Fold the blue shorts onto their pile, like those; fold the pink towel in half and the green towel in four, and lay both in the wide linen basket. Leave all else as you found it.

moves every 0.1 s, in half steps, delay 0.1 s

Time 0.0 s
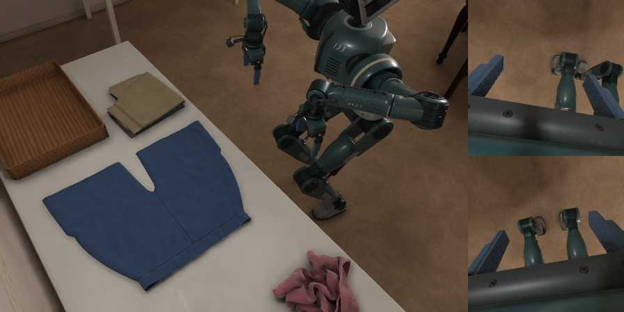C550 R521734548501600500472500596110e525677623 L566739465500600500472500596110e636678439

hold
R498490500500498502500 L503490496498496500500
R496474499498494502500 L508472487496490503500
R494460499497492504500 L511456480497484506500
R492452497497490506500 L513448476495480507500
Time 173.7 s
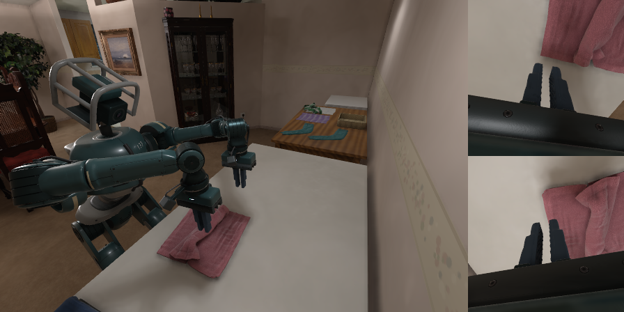C526 R475612362508600496410509543011e398560345 L501611414508600495411509544012e481581486

hold
hold
hold
hold
R502502499500496500540 L493502504500494500540
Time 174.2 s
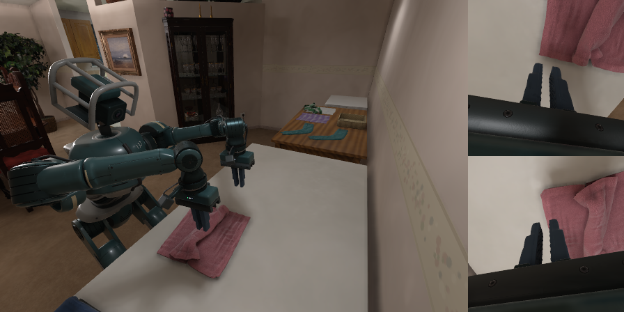C526 R475612362508600496410509543011e398560345 L500611414508600495411509544012e480581486

R505504497499490502540 L485504508499490502540e500494515
R507504498499486502540 L482504512499486502540e499488518
R507504498501486502540 L482504514501484502540e498484516
R507506498501486502540 L478506512501484502540e500496516
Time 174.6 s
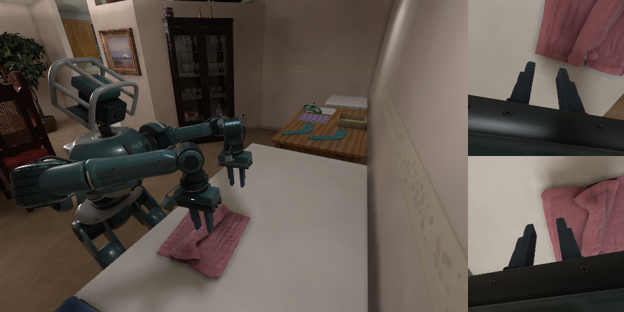C526 R476612362508600496407509537038e399561345 L497612416508600496407509537040e480579489

R507506498499484502540 L476506512499484502540e501502517
R508508500499482502540 L475508514501482502540
R508508500499482502540 L473508513501480502540
R508508500501482502540 L471508513501478504539
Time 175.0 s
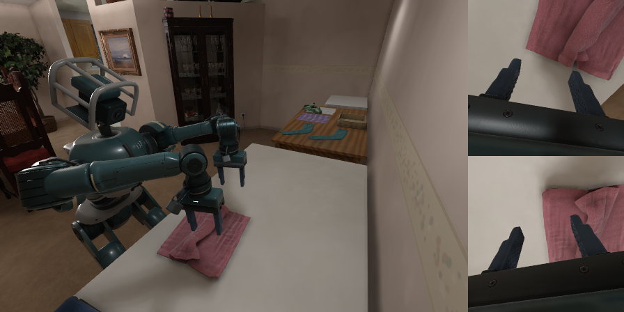C526 R477613362507600497404507527069e401562346 L493613418507600497404507527071e481579492

R510508503501480502500 L471508513499478504500
R509510505499478504500 L471510513501478502500
R509512505499478504500 L470512512501476502500
R509512505501478504500 L468512512501474504500
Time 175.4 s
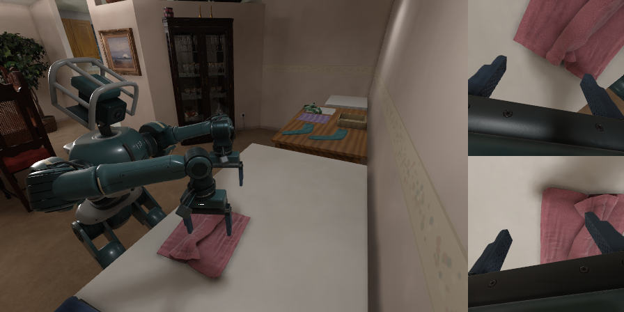C526 R479615362505600498401505512105e403565347 L487615421505600498401505511107e481580495

R509514505501478502500 L466512511501474504500
R510514507499476502500 L466514509501474504500
R512514508499476502500 L467514507501474504500
R512516510501474504500 L467516505501472504500e499498510
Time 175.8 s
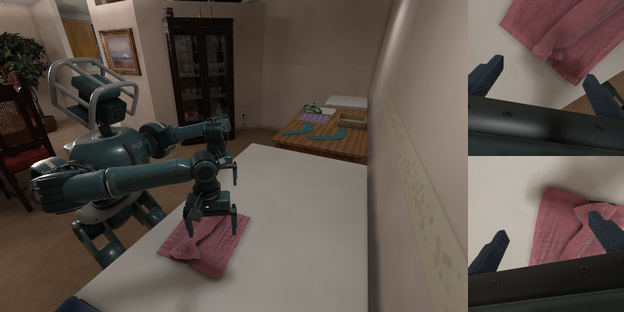C526 R481618363503600499400503495109e406567348 L480618424503600500400503491110e481581497

R510516509501474504500 L467516505501472504500
R509516511499474502500 L468516503499472502500
R511518513499472502500 L466518501499472502500
R512518518499472502500 L465518498499472502500
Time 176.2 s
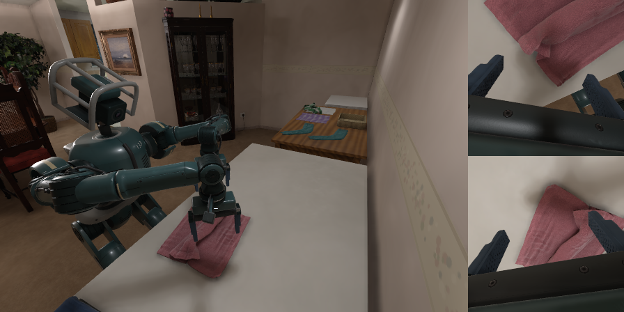C526 R484622366500600500403500474109e410571352 L472622425501600500405501469110e481581498

R513518520500472500500 L466518497500470500500
R512520524500472500500 L464518496500470500500
R509520527500472500500 L464520496500470500500
R510520530500472500500 L464522494500470500500
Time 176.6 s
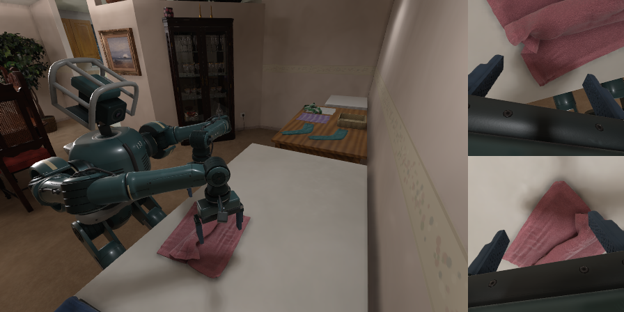C526 R486626369500600500410500456109e413573354 L465625424500600500413500451110e481582497

R510522532500472500500 L463522492500470500500
R510524532500474500500 L465522492499472502500
R507524533500474500500 L465524490499472502500
R508526531500474500500 L467524491500472500500
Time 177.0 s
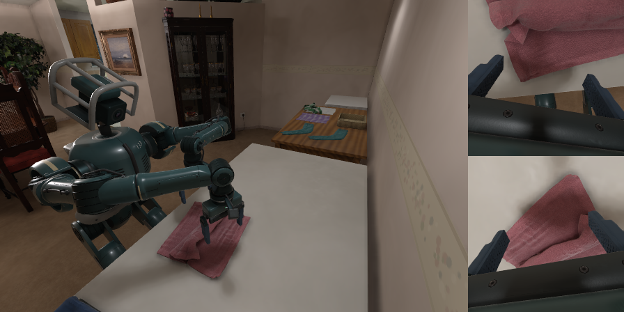C526 R488631377500600500422500437109e416576358 L457631423500600500427500431110e481583493

R508526531500474500500 L470526487500472500500e498498477
R508526529500474500500 L472526488500474500500
R507528527500474500500 L476528489500474500500
R506530524500478500500 L479528488500476500500e502520478
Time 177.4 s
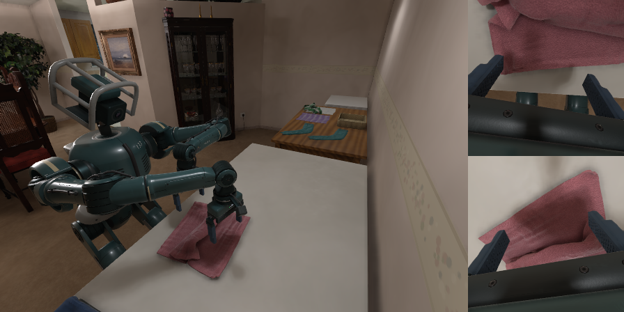C526 R490636383499600500436500423109e419580361 L451636421500600500442500418110e481583489

R506530523500480500500 L481530486499480502500
R506532523500482500500 L481532486500482500500
R506536523500486500500 L481536486500484500500
R505538520501488498500 L483536487500484500500
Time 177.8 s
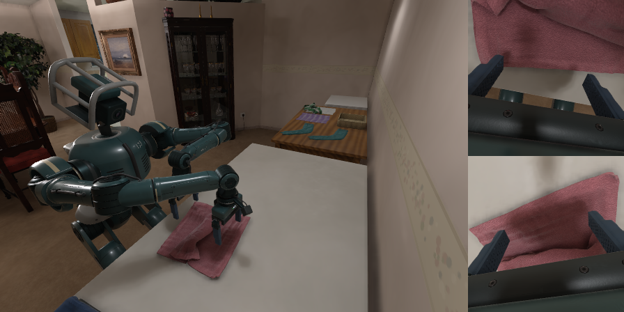C526 R491643388499600500448500415109e421583364 L447643418500600500456500410110e481587484

R505540518500486500500 L487538488500486500500
R504538514500486500500 L488538490500486500500
R503538511500488500500 L490536493500488500500
R502538507500492500500 L493536494500490500500
